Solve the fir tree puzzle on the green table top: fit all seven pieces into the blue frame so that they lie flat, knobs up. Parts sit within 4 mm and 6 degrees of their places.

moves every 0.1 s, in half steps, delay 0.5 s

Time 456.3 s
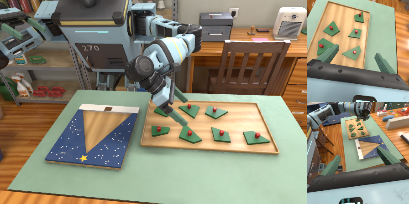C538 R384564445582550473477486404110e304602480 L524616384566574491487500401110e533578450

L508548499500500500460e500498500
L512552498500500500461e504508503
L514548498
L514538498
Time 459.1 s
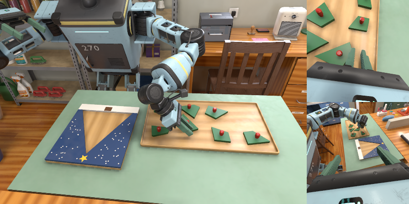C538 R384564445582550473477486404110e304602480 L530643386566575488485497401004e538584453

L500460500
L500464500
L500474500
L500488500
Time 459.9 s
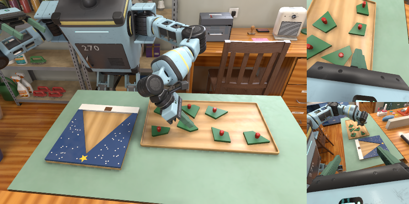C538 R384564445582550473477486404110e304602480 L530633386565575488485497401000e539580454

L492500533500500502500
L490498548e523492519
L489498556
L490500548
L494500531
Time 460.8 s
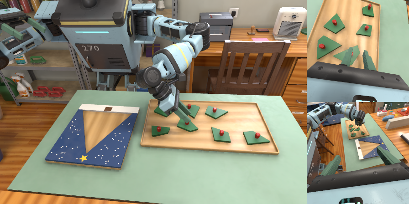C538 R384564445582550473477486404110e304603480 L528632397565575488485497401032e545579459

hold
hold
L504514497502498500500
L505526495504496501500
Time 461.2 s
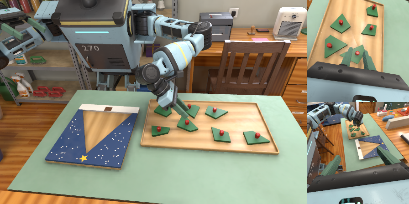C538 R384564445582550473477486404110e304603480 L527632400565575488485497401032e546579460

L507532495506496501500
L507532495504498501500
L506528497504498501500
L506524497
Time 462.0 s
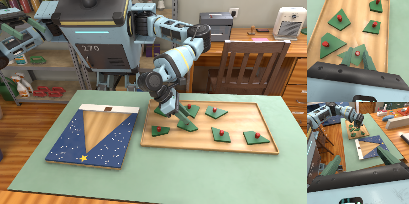C538 R384564445582550473477486404110e304603480 L529640399564577494488502401032e544583459

hold
L500500500500500500468
hold
hold
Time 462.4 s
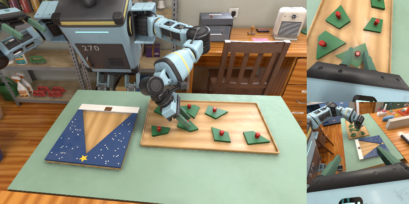C538 R384564445582550473477486404110e304602480 L530643399564577494488502401032e544584459

hold
L500498498
L500490498
L500478500
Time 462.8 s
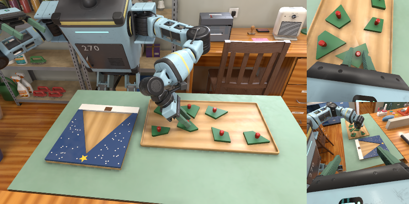C538 R384564445582550473477486404110e304603480 L530643399564577494488502401016e544584459

L500466502
L500458500
L500462498
L500474500
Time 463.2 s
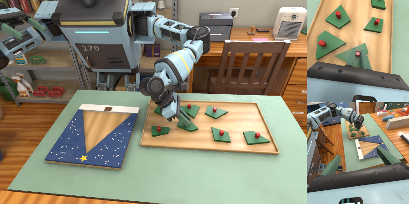C538 R384564445582550473477486404110e304603480 L530642398564577494488502401015e544584459

L500486500
hold
hold
hold
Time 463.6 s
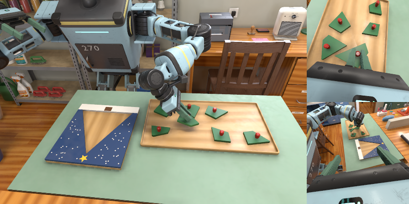C538 R384564445582550473477486404110e304603480 L530633399564577494488502401015e545581459

L494490499500508500500
L488480498500516500500e503482504
L477478495500524500500e503482504
L469484492500530500500
L462490491500534500500
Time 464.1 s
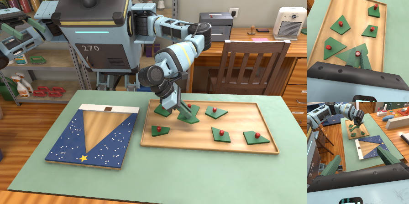C538 R384564445582550473477486404110e304603480 L530632399564577494488502401015e545580459

L458492491500536500500
L458496491500538500500
L460498491500538500500
L461500493500538502500
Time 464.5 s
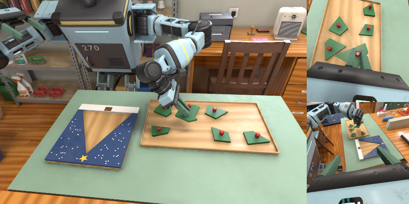C538 R384564445582550473477486404110e304603480 L526629398562577485474502403015e546577460

L461500493500538502500
L462500491500538500500
L462500491500538500500
L463502493500536500500e509496509
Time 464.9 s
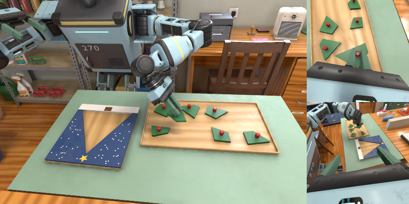C538 R384564445582550473477486404110e304602480 L517627396556576468448502414015e547577461

L463500495500536500500e507492509
L463500495500538500500
L463500493500538502500
L465504495500538502500
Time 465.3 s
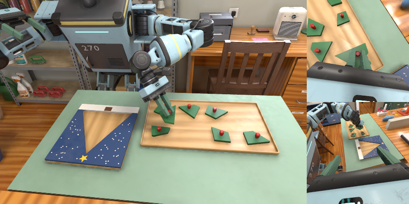C538 R384564445582550473477486404110e304602480 L509627394544577453426502433015e548577463

L465498493498538500500
L465500495500538500500
L465500495500538500500
L465500495500538502500
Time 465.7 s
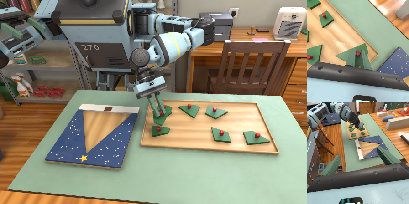C538 R384564445582550473477486404110e304602481 L501627393529576443410502456015e550577465

L465500495500538502500
L465500495498538500500e505496505
L465500495498538500500
L465498495500538502500
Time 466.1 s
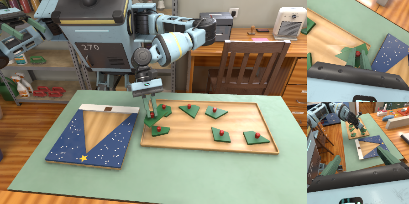C538 R384564445582550473477486404110e304602481 L493627391512576436401502484015e552577467

L465496495500538502500
L467502494500536500500
L465500495500538500500
L465500497500538500500
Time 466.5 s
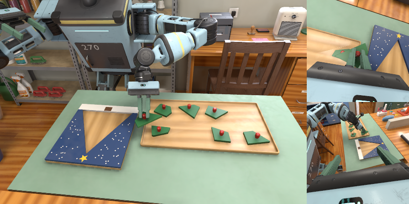C538 R384565445582550473477486404110e304603480 L485627390493576435401502513015e553577468

L465500497500538502500e490494489
L465500497500538502500
L467498494498538500500
L465500495500538500500
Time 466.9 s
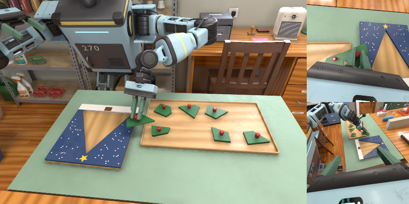C538 R384564445582550473477486404110e304602480 L477627389475576440409502540015e552578467

L465502497500538500500
L465500497500536500500
L465500497500538500500
L463500497500538500500
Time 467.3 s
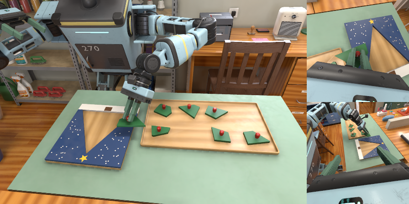C538 R384564445582550473477486404110e304603480 L470627388458576450424501565015e550577465

L463500495500538502500
L463500495498538500500
L463502497498538500500
L463500497500536500500
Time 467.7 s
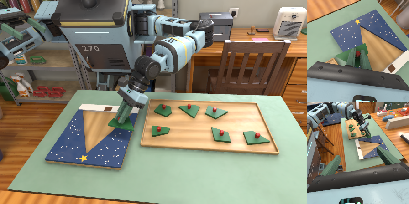C538 R384564445582550473477486404110e304603480 L462627387446576464446501584015e546579460

L461500495500538500500
L461502495500538500500e443506463
L459506495500536500500
L457508496500538500500
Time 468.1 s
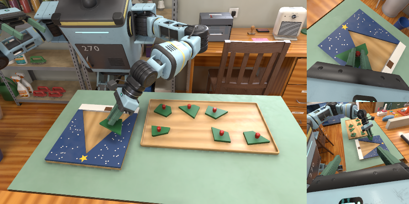C538 R384564445582550473477486404110e304603480 L454627386437575481472501596015e538582453

L459512495500538500500
L465518495500532500500
L471526496500524500500
L484530498500514500500
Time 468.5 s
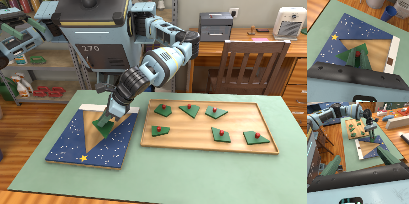C538 R384564445582550473477486404110e304602480 L444627385434575502504501600015e526584446

L494532499
L500524500
L500514500
L500506500
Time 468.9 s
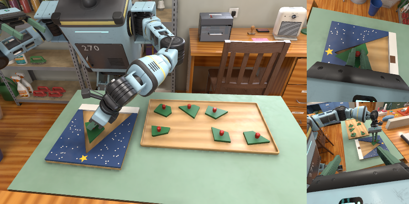C538 R384564445582550473477486404110e304602480 L437631384436575517527501596015e511588440

L500502500
hold
hold
hold
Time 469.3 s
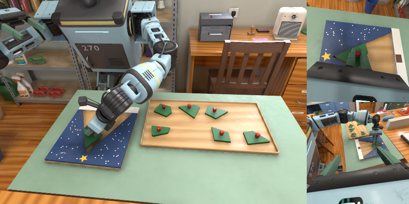C538 R384564445582550473477486404110e304602480 L435636384437575520530501595015e509591440

L500502498
L499504496500502500500
L499508494500502502500
L501508492
L501508494
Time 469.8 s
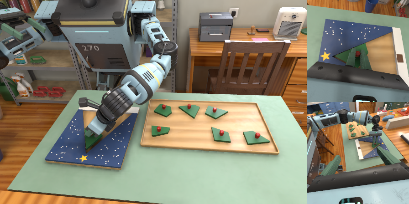C538 R384564445582550473477486404110e304602480 L435637384437575520530501595015e509591440

L500510498
L500512500
L500510498
L499510496
